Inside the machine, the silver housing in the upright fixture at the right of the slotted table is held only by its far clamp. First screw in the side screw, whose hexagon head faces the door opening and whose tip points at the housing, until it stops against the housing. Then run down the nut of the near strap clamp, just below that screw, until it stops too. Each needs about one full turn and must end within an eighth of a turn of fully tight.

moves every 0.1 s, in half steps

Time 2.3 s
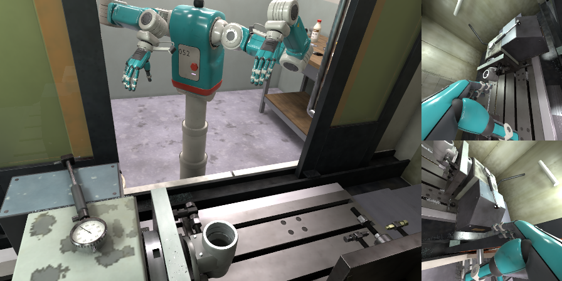C533 R459578434500600500453500412063t510492581i514569582m503570583r492570580l481569568e429544489 L537562419500600500546500589063t510508581i514431582m503430583r492430580l481431568e573561465

R499498504 L500500506
Lm500501500
Li499500500m500513499r500507501l500501501
R499500504 L499498504i497500500m500529490r500528496l501516505
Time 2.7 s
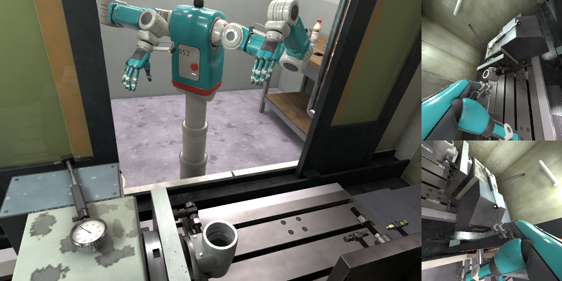C533 R459578434500600500453500412063t510492581i514569582m503570583r492570580l481569568e429544489 L537562419500600500547500588063t510508581i513431582m503439582r492435581l481433568e573561465

Li497500500m501536475r501542478l504536497
Li497500500m502526472r502533465l505540478
Lm501511480r501514472l503525470
Lr500502487l501506476
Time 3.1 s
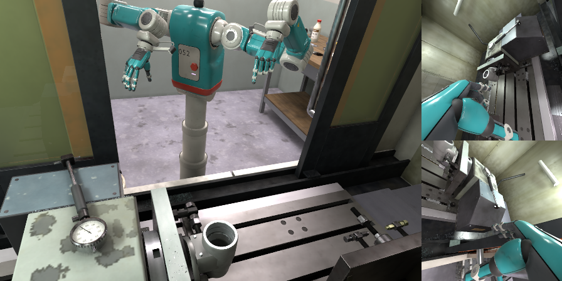C533 R459578434500600500453500412063t510492581i514569582m503570583r492570580l481569568e429544489 L537562419500600500547500589047t510508581i510431582m504471554r493474549l486475551e573560465

Lm500501496r500500497l500500491
Lt500499500i500501500m500500497r500500496l500499496
L490510496491500498500t500486501i500512501
L472526481477498496500t500486501i500514501
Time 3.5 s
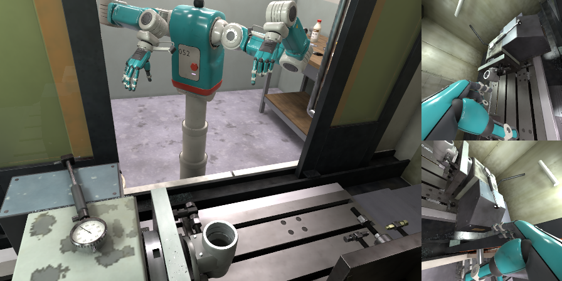C533 R459578434500600500453500412063t510492581i514569582m503570583r492570580l481569568e429544489 L535563418501600496546503589036t510500582i510438583m504471550r493474544l486474540e573561465

L455544463464496493500t500487500i500513500
L443556450454496492500t500499500i500502500
L438562446448496489500t500491499i501509499m500500498r500500499l500500499e489518488
L437564445445498490500t500499500i500502500m500500499r501500500l501500500e467556474
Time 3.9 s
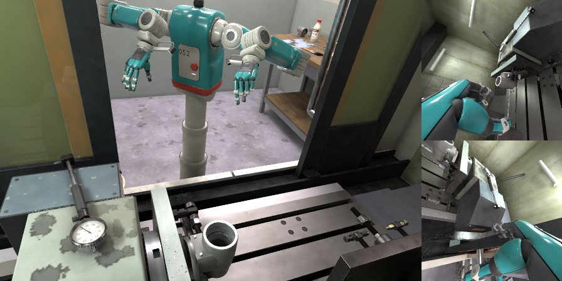C533 R459578434500600500453500412063t510492581i514569582m503570583r492570580l481569568e429544489 L525573408507595469545525586024t510493582i510447583m504471549r493474543l486474539e571564464

L434564445444498491500t500498500e447590470
L431566442444496491500m500500501r500500501e430602474
L432564441445496490500e419600483
L435562443447496488500t500499500e414590492
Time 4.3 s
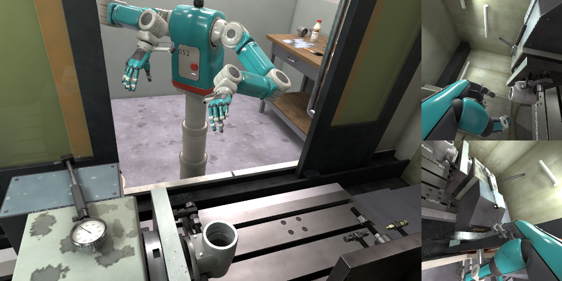C533 R459579434500600500453500412063t510492581i514569582m503570583r492570580l481569568e429544489 L511587394513576436545553571021t510491582i510448583m504471549r494474544l486474539e559583459

L443556450451496489500
L449550455454496492500
L455546461460496491500
L461540466465498491500
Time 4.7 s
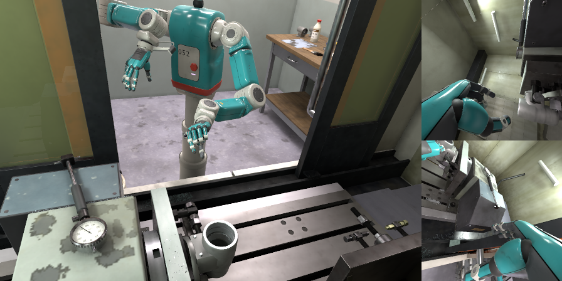C533 R459578434500600500453500412063t510492581i514569582m503570583r492570580l481569568e429544489 L500598383519550416547571553021t510490582i510448583m504471549r493474544l486474540e542597460

L467534471471498493500
L473528476477498496500
L481518486484500497500
L491504498491500498500
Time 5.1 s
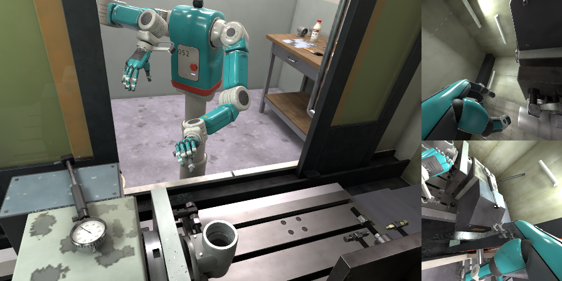C533 R458578434500600500453500412063t510492581i514569582m503570583r492570580l481569568e429544489 L494604377520535409550577540021t510490582i510448583m504471549r493474544l486474540e530598459

hold
hold
L502496504
hold
hold
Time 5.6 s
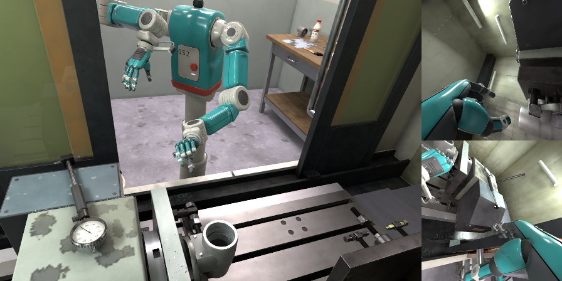C533 R459578434500600500453500412063t510492581i514569582m503570583r492570580l481569568e429544489 L494604377521534408549577540021t510490582i510448583m504471549r493474544l486474540e529598459

hold
hold
L502496507
L502494510
hold
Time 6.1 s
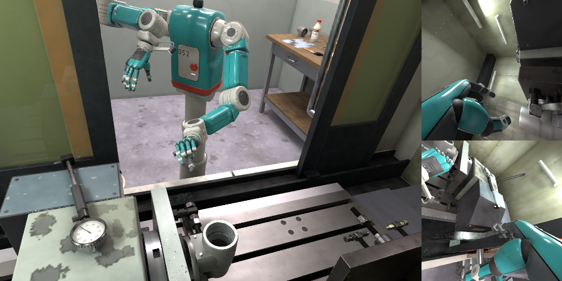C533 R459578434500600500453500412063t510492581i514569582m503570583r492570580l481569568e429544489 L494603378521534408549577540021t510490582i510448583m504471549r493474544l486474540e530599459

hold
L499496504
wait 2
L500496506
R499502504
R499506504
R499510504e501512498 Le500506494
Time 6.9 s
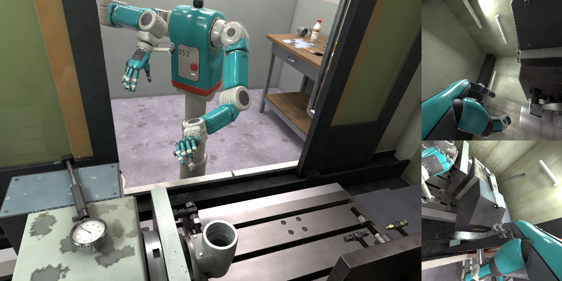C533 R459579434500600500453500412063t510492581i514569582m503570583r492570580l481569568e429545489 L494603378521534408549577540021t510490582i510448583m504471549r493474544l486474540e530599459

R499512504e501518498 Le500512494
R499516504e501522498 L499496504e500516494
R500518503e501524498 Le500518494
R500522503e501526498 Le500520494
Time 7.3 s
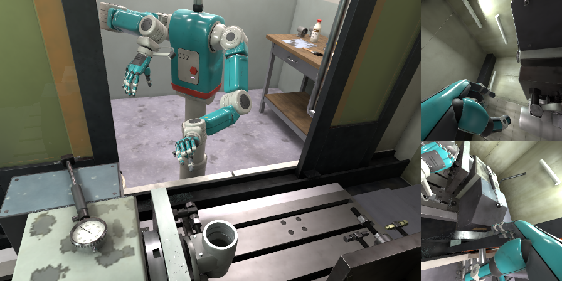C533 R458582434500600500453500412063t510492581i514569582m503570583r492570580l481569568e429548489 L494603378521534408549577540021t510490582i510448583m504471549r493474544l486474540e531602459

R499526504e500530497 Le500522494
R499530504e500532497 Le501524493
R499532504e500536497 Le501526490
R500534506e500538497 Le501528490
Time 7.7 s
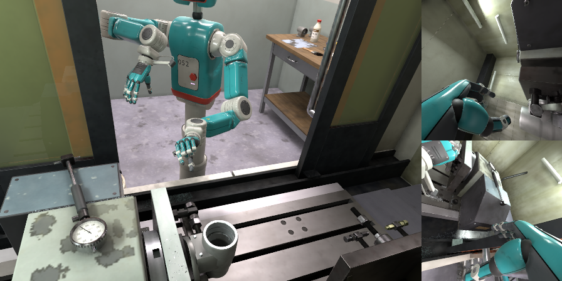C533 R458589434500600500453500412063t510492581i514569582m503570583r492570580l481569568e429555489 L494603378521534408549577540021t510490582i510448583m504471549r493474544l486474540e532608458

R500536506e500540497 L502494504e501528487
R499538504e500542497 Le502528486
R500540503e500544497 Le500528484
R500544503e500546497 L499496504e500528484
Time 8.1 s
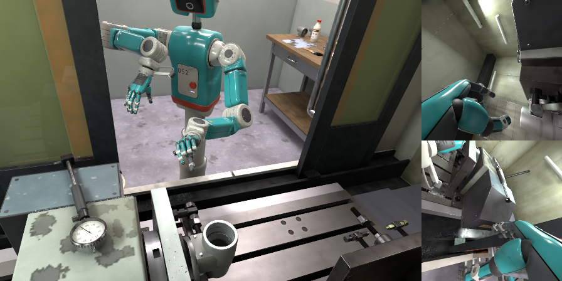C533 R459597434500600500453500412063t510492581i514569582m503570583r492570580l481569568e429563489 L494603378521534408549577540021t510490582i510448583m504471549r493474544l486474540e533614456

R499544504e498548496 Le499528483
R499546504e498548496 Le499526483
R499546504e498548496 Le499524483
R499546504e498546496 Le497524482
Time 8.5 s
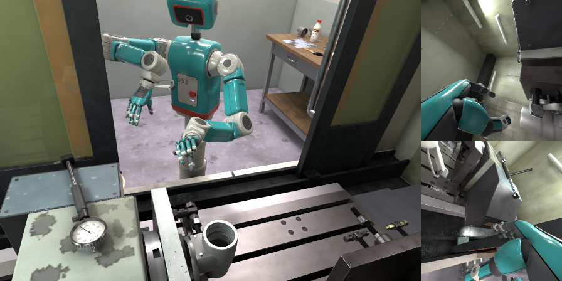C533 R459607434500600500453500412063t510492581i514569582m503570583r492570580l481569568e428572488 L494603378521534408549577540021t510490582i510448583m504471549r493474544l486474540e534620453

R499548504e498548496 Le497524482
R499546504e498548496 Le495524482
R499542504e498546496 Le495524482
R500542503e498546496 Le495524482
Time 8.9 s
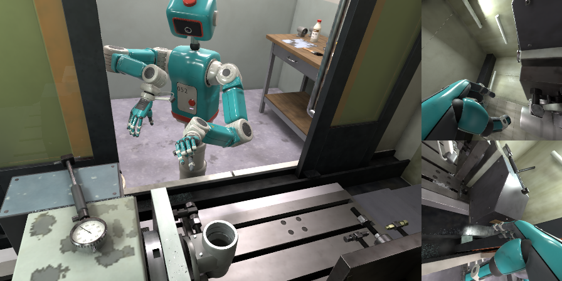C533 R458617434500600500453500412063t510492581i514569582m503570583r492570580l481569568e428582488 L494603378521534408549577540021t510490582i510448583m504471549r493474544l486474540e534625450

R500542503e500546494 Le495524482
R499544504e498548496 Le492522482
R499544504e498548496 Le490522484
R499542504e498546496 Le490520484
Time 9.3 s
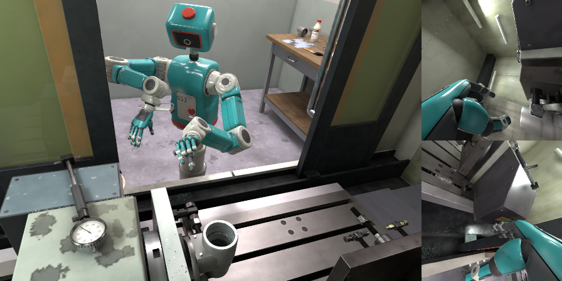C533 R458626434500600500453500412063t510492581i514569582m503570583r492570580l481569568e427591487 L494603378521534408549577540021t510490582i510448583m504471549r493474544l486474540e534630446

R499540504e498544496 Le490520484
R499538504e498544496 Le490520484
R500534503e498542496 Le489520485
R500532503e500540494 Le489518485
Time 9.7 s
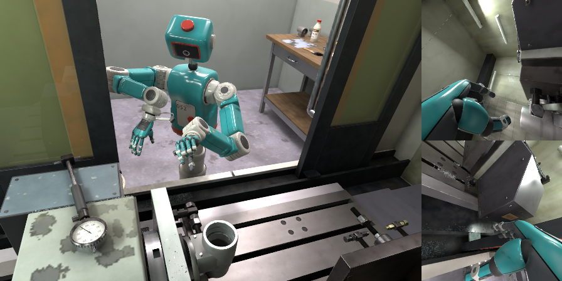C533 R458634434500600500453500412063t510492581i514569582m503570583r492570580l481569568e427600486 L494603378521534408549577540021t510490582i510448583m504471549r493474544l486474540e533634443

R500530503e498538496 L499500504e489516485
R499526504e498534496 Le489514488
R499522504e500528497 Le489512491
R499520504e500524497 Le491510492
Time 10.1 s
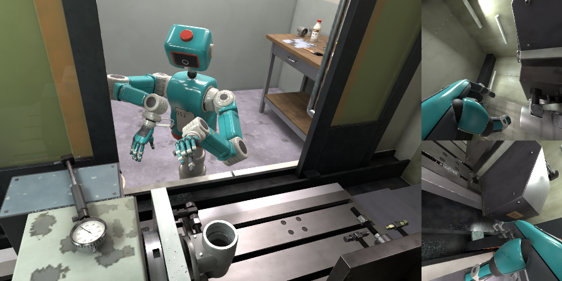C533 R458639434500600500453500412063t510492581i514569582m503570583r492570580l481569568e426606486 L494603378521534408549577540021t510490582i510448583m504471549r493474544l486474540e531637441

R499518504e500520497
R500514503e500516497
R500510503e500514497
R500508506
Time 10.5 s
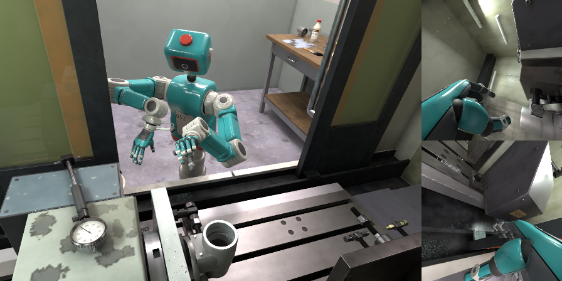C533 R459643434500600500453500412063t510492581i514569582m503570583r492570580l481569568e426609486 L494603378521534408549577540021t510490582i510448583m504471549r493474544l486474540e531639440

hold
hold
hold
L498510499492498501500i500501500
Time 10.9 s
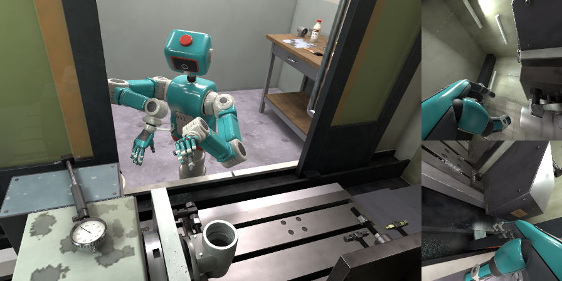C533 R459644434500600500453500412063t510492581i514569582m503570583r492570580l481569568e426610486 L494603378521534408549577540021t510490582i510448583m504471549r493474544l486474540e530639440

L499522492483494504500
L499532486475492507500
L500536482470492511500
L500536476467492511500
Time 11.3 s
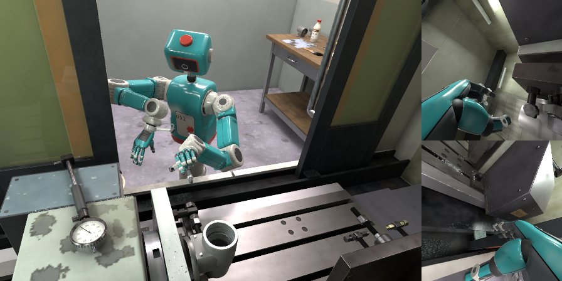C533 R459644434500600500453500412063t510492581i514569582m503570583r492570580l481569568e426610486 L494608374524520405543585529020t510490582i510448583m504471549r493474544l486474540e529646442

L501536472470490511500
L503532466474492509500
L507526461476494509500
L509518460483496507500
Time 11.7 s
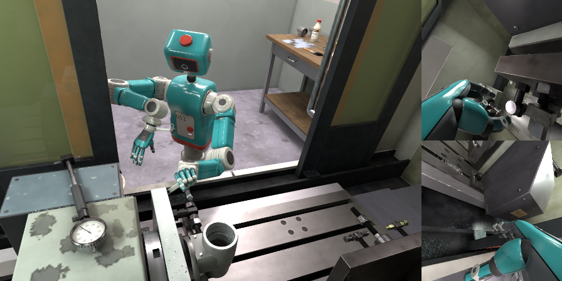C533 R459644434500600500453500412063t510492581i514569582m503570583r492570580l481569568e426610486 L495616365529503404535593513020t510490582i510448583m504471549r493474544l486474540e522649444

L512510462490498505500
L512502471495498503500
L511498481
L507496492499500502500
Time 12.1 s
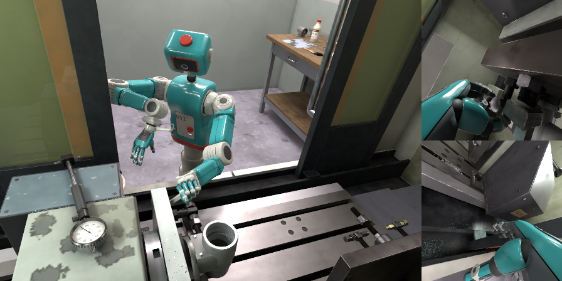C533 R459644434500600500453500412063t510492581i514569582m503570583r492570580l481569568e426610486 L497617358530500405533594511020t510490582i510448583m504471549r493474544l486474540e519642441

hold
hold
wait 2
L501498508
L501500511
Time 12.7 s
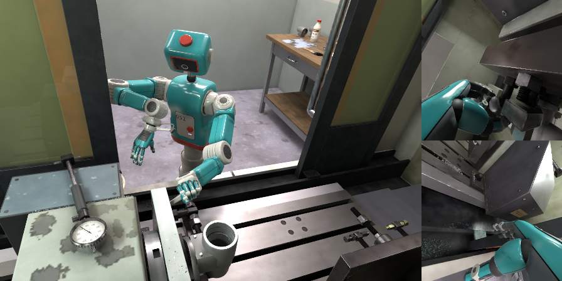C533 R459644434500600500453500412063t510492581i514569582m503570583r492570580l481569568e426610486 L497617358530500405533594510020t510490582i510448583m504471549r493474544l486474540e519641441

hold
hold
hold
L501494508t500495500i500505500
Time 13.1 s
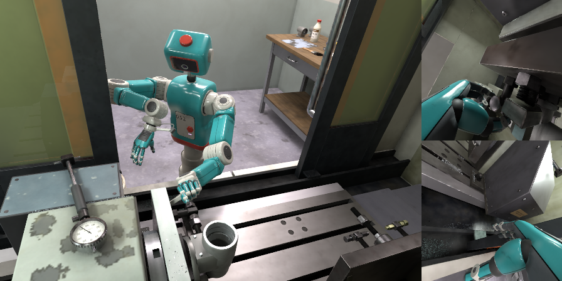C533 R459644434500600500453500412063t510492581i514569582m503570583r492570580l481569568e426610486 L497617358530500405533594510020t510490582i510448583m504471549r493474544l486474540e519642441

hold
Lt500495500i500505500
Lt500495500i500505500
Lt500495500i500502500
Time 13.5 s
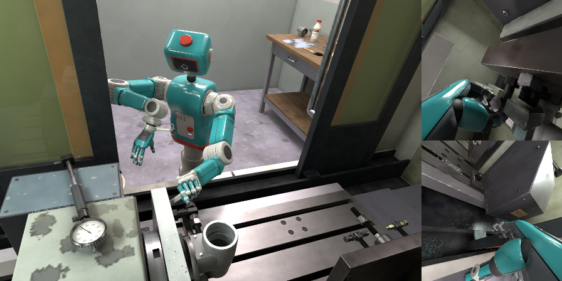C533 R459644434500600500453500412063t510492581i514569582m503570583r492570580l481569568e426610486 L497617358530500405533594510012t510484582i510453583m504471549r493474544l486474540e519642441

L499496507502500494500t500497499i500504499
L499496507511500470500t501491497i502511497m500500499r500500498l500500499
L499496510520500441500t502484494i503518494m500500498l500500498
L501500508523500428500t502480492i503520492r500500498
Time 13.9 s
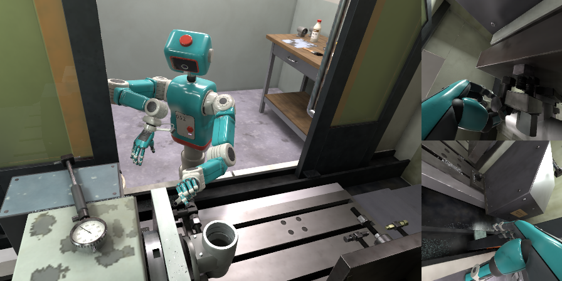C533 R459644434500600500453500412063t510492581i514569582m503570583r492570580l481569568e426610486 L497616358530501405557580519008t511481581i511454583m504471548r494474542l486474538e522643441

L501500508521502428500t501482493m500500498r500500498l500500498
L501500508519502432500i502522491m500500498r500500498
L502500507520500435500t502482493m500500498r500500498l500500498
L503500505521500436500m500500498r500500498
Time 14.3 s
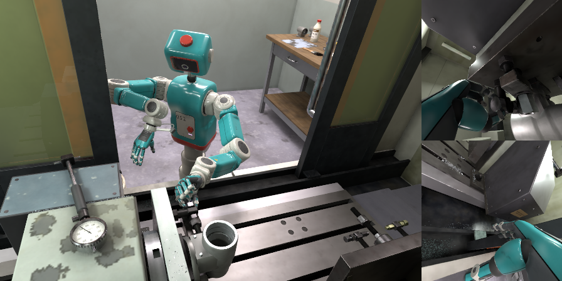C533 R459644434500600500453500412063t510492581i514569582m503570583r492570580l481569568e426610486 L497616358529499404587542526007t510480581i512455583m504471545r494474540l486474536e532638440

L502498507522498435500
L502498507522498432500
L502498507523498428500t504482493m500500498r500499499l500499499
L501496508526498422500
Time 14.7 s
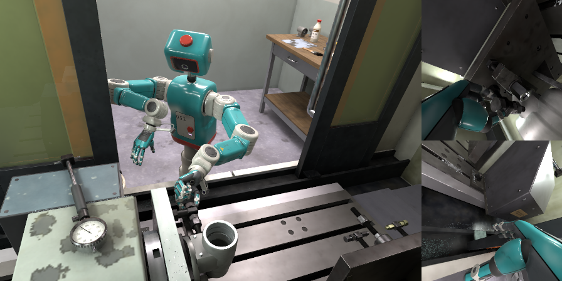C533 R459644434500600500453500412063t510492581i514569582m503570583r492570580l481569568e426610486 L497616358529500404595492529007t510480582i512455583m504471543r494473538l486473535e538623439

L499496507527498417500
L499498507528500413500
L499500507527500417500t503481492m500499499r500499499l500499499
L501500508519500445500
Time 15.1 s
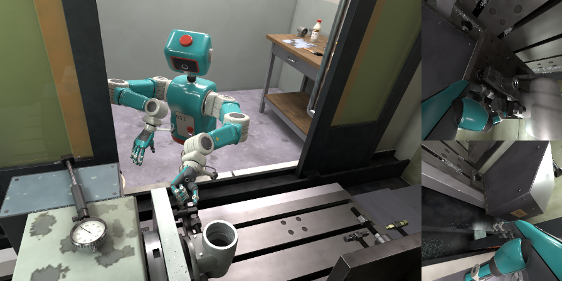C533 R459644434500600500453500412063t510492581i514569582m503570583r492570580l481569568e426610486 L497616358529500404574437523008t511482582i512456583m504470542r494472538l486472534e530611439

hold
Lt503479491i501519492
R500498503
hold
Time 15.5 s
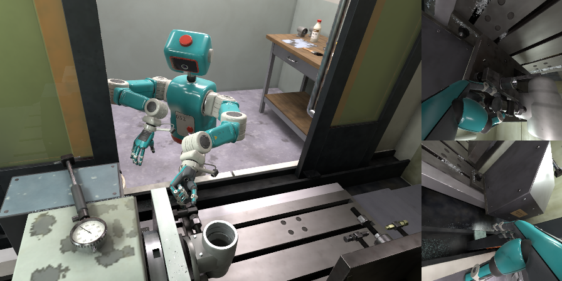C533 R459644434500600500453500412063t510492581i514569582m503570583r492570580l481569568e426610486 L497616358528500404571433521008t508481582i518458583m504470542r494472537l486472534e528610439

Lt508479491i496519491
Lt511479491i495519490
Lt512480492i497519491
Lt509479491i502517493
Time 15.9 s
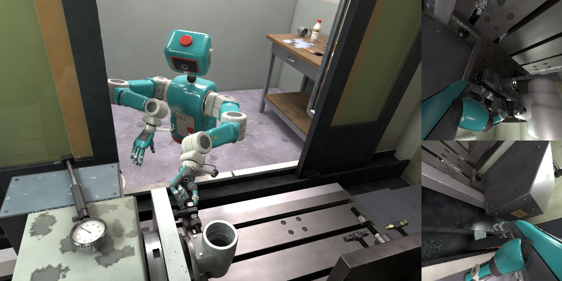C533 R459644434500600500453500412063t510492581i514569582m503570583r492570580l481569568e426610486 L497616358529500404571433521009t514482582i510457582m504470542r494472537l486472534e528610439

hold
Lt502479492i503516494
Lt500480492i503517493
L501500508500500500500
hold
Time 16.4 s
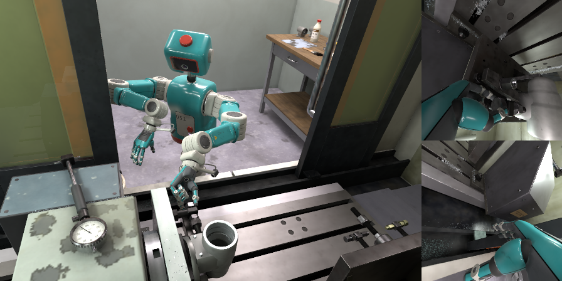C533 R459644434500600500453500412063t510492581i514569582m503570583r492570580l481569568e426610486 L497616358529500404571433521008t514481582i510456583m504470542r494472537l486472534e528610439

Lt500481492i504519492
hold
Lt499486495i502514495
L502498507500498497500t500496499i501504499
L502498507500496500500t500501500i500498500
L501498508495498514500t500503500i500497500
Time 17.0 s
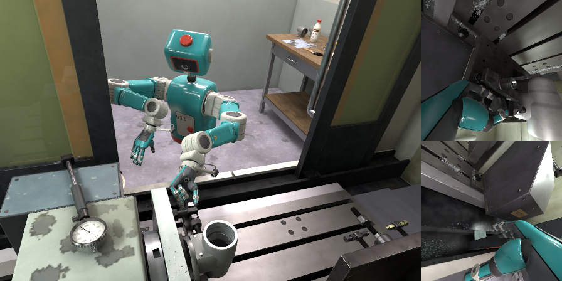C533 R459644434500600500453500412063t510492581i514569582m503570583r492570580l481569568e426610486 L497616358529500404571433521010t514482582i510454583m504470542r494472537l485472534e527610439

L501498508490498533500t500506500i500495500
L503498505477498563500t498507500i500494500m500501503r500501503l500500501
L503500505470500586500t497505500i500496500m500500504r500501502l500501502
L503500505468502594500i500499500m500500504r500502503l501502504
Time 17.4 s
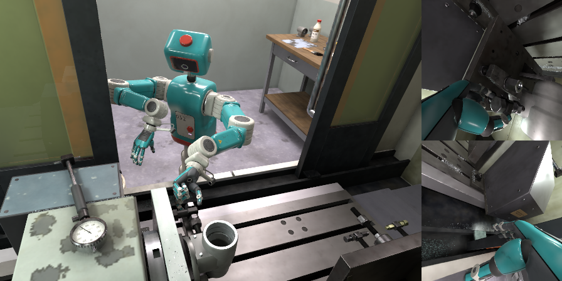C533 R459644434500600500453500412063t510492581i514569582m503570583r492570580l481569568e426610486 L497616359530500405591470529019t513489582i510449583m504471544r494473539l485472535e535616439

L500500506470502593500t498501500m500500504r500500504l500501503
L499502504472500587500m500501503l500501503
L500502503474500581500t499500500
L500500506475500577500
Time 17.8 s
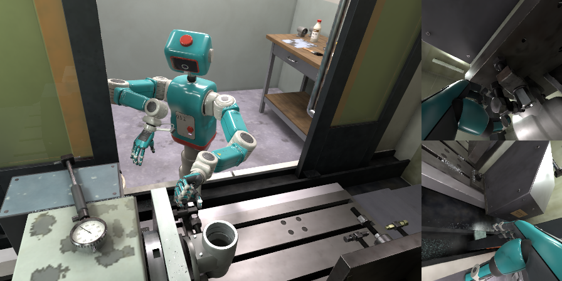C533 R459644434500600500453500412063t510492581i514569582m503570583r492570580l481569568e426610486 L497617359529500404592527528020t511490582i510449583m504471548r494473543l486474538e536632439

L500498506475500574500m500500501
L499498507477498572500e427554511
L499498507478496574500
L501492508473498583500
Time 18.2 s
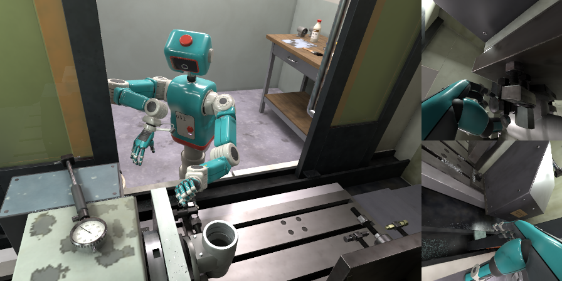C533 R459644434500600500453500412063t510492581i514569582m503570583r492570580l481569568e426610486 L497617358530502405559579520020t510490582i510449583m504471549r494473543l486474539e523644441

L502492507469500587500
L501490508474500560500
L501492508488500526500
hold
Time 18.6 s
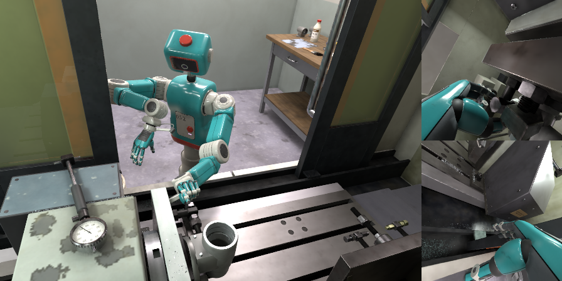C533 R458644434500600500453500412063t510492581i514569582m503570583r492570580l481569568e426610486 L497617358530500405520598507020t510490582i510449583m504471549r494473543l486474539e515640441

hold
hold
Lt499495500i500505500
hold
Li500505500
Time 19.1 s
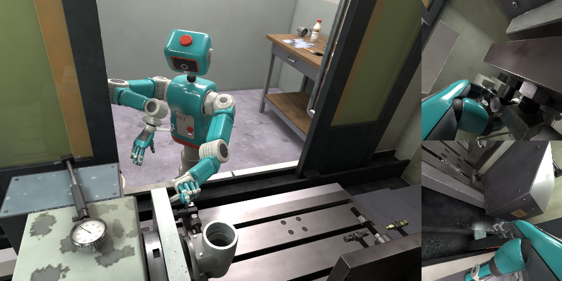C533 R459644434500600500453500412063t510492581i514569582m503570583r492570580l481569568e426610486 L497617358530500405520598507015t510486582i510452583m504471549r494473543l486474539e515639441

Lt500496500i500505500
Lt500496500i500502500
Lt500496500i501500500
Li501505499
Lt501490497i502514496m500500499r500500499
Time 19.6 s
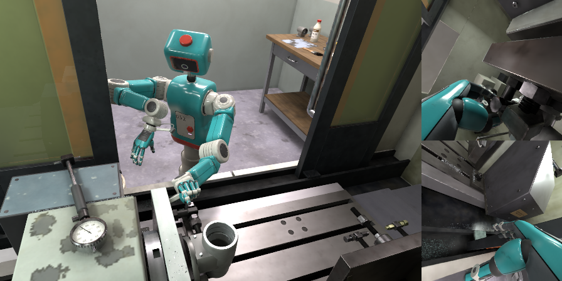C533 R459644434500600500453500412063t510492581i514569582m503570583r492570580l481569568e426610486 L497617358530500405520598507010t510483582i510453583m504471549r494473543l486474539e515639441

Lt502483494i503522492m500500498r500500498l501500498
Lt502481492i503523491
L499496510506500484500t502481493m500500498r500500498
L498494511516500451500i502522491m500500498l500500498
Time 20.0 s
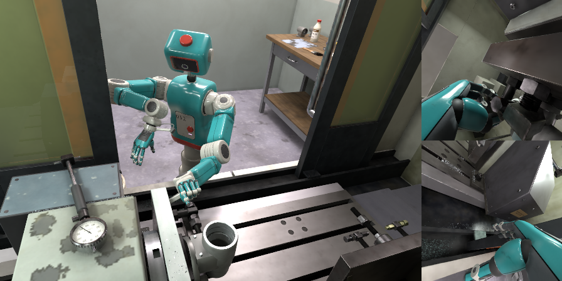C533 R459644434500600500453500412063t510492581i514569582m503570583r492570580l481569568e426610486 L497616358530501405528596510008t509481582i513456583m504471547r494473541l486474537e516640441

L498494511523502428500m500500498r500500498
L501498511525502423500t504480492m500500498e537516503
L502500510522502426500e542494497
L502500510519502429500t501481492m500500498r500500498l500499499e555468489
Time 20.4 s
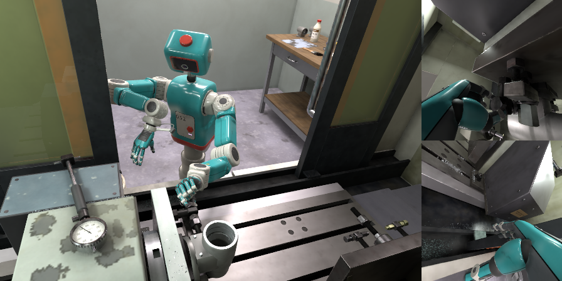C533 R459644434500600500453500412063t510492581i514569582m503570583r492570580l481569568e426610486 L497616358529500404572566522008t512481582i509455583m504471544r494473539l486474535e525643441

L503500508519500432500
L503500508522500432500t499483493i504522491m500500498
L503498508524498430500
L503496508525498429500
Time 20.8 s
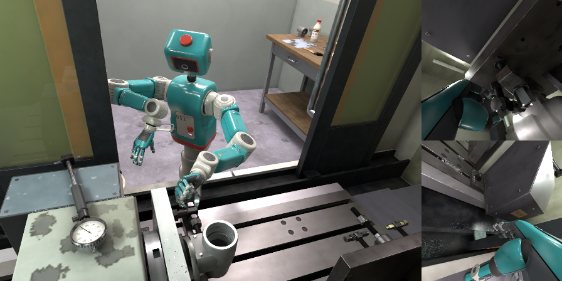C533 R459644434500600500453500412063t510492581i514569582m503570583r492570580l481569568e426610486 L497616358529499404592527528008t511480581i510454583m504471542r494473538l486473535e537631439

L502496507526498425500t500485494i503521491m500499499r499499499l500499499
L501496508527498417500
L501496508529498412500t502483493i501523490
L501498508532500409500t507483493i496522490r500499500
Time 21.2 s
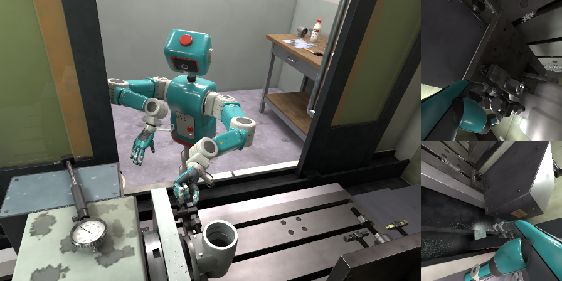C533 R459644434500600500453500412063t510492581i514569582m503570583r492570580l481569568e426610486 L497616358530500405590467528006t505480581i517457583m504470541r493472537l486472534e535615439

L501498508527500417500t510482493
L499496507516500451500i501521491
L501496508
hold
